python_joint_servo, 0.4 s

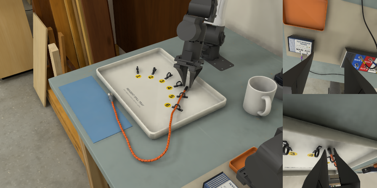R joints 29 -23 147 28 88 -4, 257 -186 861, 39 26 -89, -55 83 0, 19. L joints 0 25 74 82 89 1, 398 293 965, 0 -2 -100, 0 100 -2, 75. Camera 782 423 1472, -38 -67 -63, -86 51 -3
right.servo_j([0.509, -0.395, 2.574, 0.482, 1.533, -0.067])
right.gripper.move(0.019)
left.servo_j([0.008, 0.429, 1.285, 1.423, 1.548, 0.010])
left.gripper.move(0.075)

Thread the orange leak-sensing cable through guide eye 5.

right.servo_j([0.517, -0.194, 2.428, 0.509, 1.542, -0.051])
